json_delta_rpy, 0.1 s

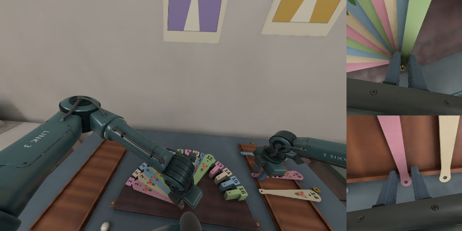R 442 -335 29, 0 0 -100, -99 -11 0, 25. L 300 -8 73, 16 -11 -98, -57 -82 0, 14. Base. Camera 117 10 535, 82 10 -56, 11 -99 0

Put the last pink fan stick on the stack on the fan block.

{"left": {"position": {"x": 0.6, "y": -1.3, "z": -3.5}, "rotation": {"roll": 1.6, "pitch": 2.0, "yaw": 0.1}, "grip": 0.00}}
